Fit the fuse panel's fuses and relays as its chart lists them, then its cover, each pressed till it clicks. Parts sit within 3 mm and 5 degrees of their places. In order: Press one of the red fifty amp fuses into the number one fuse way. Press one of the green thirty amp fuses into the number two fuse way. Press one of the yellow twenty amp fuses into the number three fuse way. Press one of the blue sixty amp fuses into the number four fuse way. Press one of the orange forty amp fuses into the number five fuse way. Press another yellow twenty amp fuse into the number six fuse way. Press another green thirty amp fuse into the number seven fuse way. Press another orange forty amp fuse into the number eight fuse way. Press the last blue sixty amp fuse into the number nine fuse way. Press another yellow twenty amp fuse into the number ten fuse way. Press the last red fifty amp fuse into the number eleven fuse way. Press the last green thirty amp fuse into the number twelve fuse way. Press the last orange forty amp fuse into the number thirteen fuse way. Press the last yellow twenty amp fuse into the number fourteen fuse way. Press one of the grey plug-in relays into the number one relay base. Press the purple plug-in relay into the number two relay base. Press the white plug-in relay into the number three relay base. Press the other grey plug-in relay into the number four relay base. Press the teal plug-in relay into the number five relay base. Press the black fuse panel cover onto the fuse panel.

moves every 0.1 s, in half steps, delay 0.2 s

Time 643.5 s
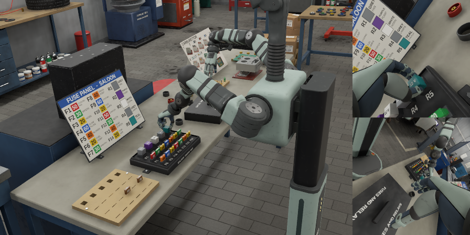C527 R538683736500600500460500408081t513490603i518589604m503590605r489590602e585627699 L475720660496600500588504452021t513479604i520446605m505446604r492464547e505631594

hold
L502512494t503468488i498517494m499514494
L502500494t500499500i500501500m500501500
L502498494t500501500i499500500m500500499
L504492494i499499500m501499500
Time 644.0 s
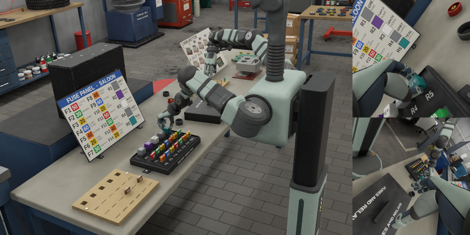C527 R538683736500600500461500408081t513490603i518589604m503590605r489590602e585627699 L475720660497600500588503452021t513480604i520446605m505446605r492463547e505631594

L504472494t500499500m500499500
L504448492t500500499i500499500e499476490
L503424480t500504499i500496499m500496499
L498414460t499505500i500492500m500492500r500501504
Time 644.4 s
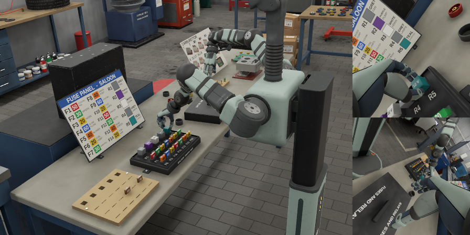C527 R537683736500600500461500408081t513490603i518589604m503590605r489590602e586627699 L475716659497600499588502452026t513483604i520444606m505444605r492463547e505629593

L496432430t499506501i500490500m500490501r500502505
L494458404t500503501i500493500r500502506
L494474394r500501504
L493482390t500499500r500501503
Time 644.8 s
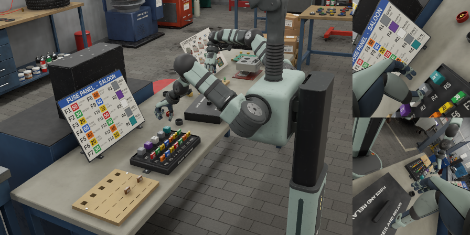C527 R537683736500600500461500408081t513490603i518589604m503590605r489590602e586627699 L474701649497600499588503452039t513488604i520436606m505436605r492465551e504616583

L493484390
L493484390500500498500e478482403
L493484390r500500501e480488397
L493484388e490492392
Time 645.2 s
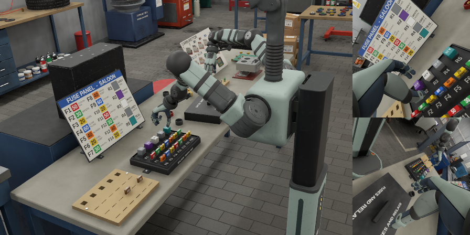C527 R537683736500600500461500408081t513490603i518589604m503590605r489590602e586627699 L473697625497600500588503452041t513488604i520434605m505434605r492466555e498607563

L493484390
L493484390
L493484390
L493484390498500498500
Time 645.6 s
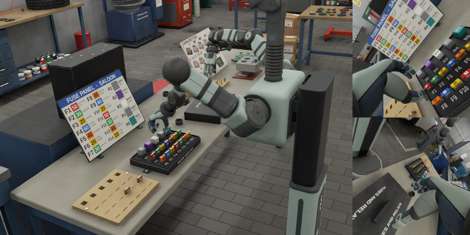C527 R537683736500600500461500408081t513490603i518589604m503590605r489590602e586627699 L471693602498600500588502452041t513488604i520434605m505434605r492466556e496605538

L493484390
L493484390e528566364
L493484390e528604362
L494484392500500500500e529636380
